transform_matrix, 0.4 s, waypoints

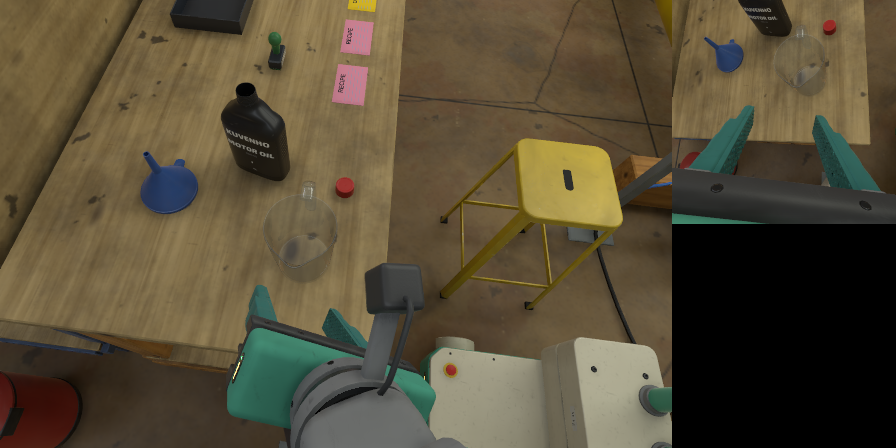R 496 -9 1177, 30 -51 -81, -92 8 -39, 70. Camera 457 82 1577, 3 -44 -90, -99 -12 3
matrix: -0.259 -0.918 0.300 0.496 -0.859 0.078 -0.506 -0.009 0.441 -0.389 -0.809 1.177; gripper: 0.070

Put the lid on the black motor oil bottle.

matrix: -0.451 -0.884 0.122 0.440 -0.698 0.264 -0.666 -0.131 0.556 -0.385 -0.736 1.100
